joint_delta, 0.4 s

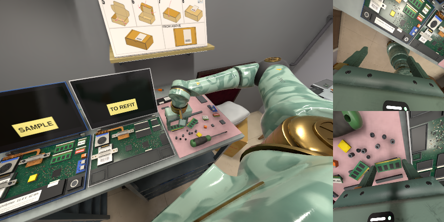R joints 95 66 -103 126 -129 92 52, 390 -285 26, 0 0 -100, 32 95 0, 73. L joints 136 61 -103 117 157 -123 99, 401 284 272, 0 0 -100, 0 -100 0, 110. Torso joints 293. Base. Head -36 46. Camera 149 -47 479, 56 -41 -72, -59 -81 0

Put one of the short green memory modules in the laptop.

R501499501501501502500484 B500500500 E501500
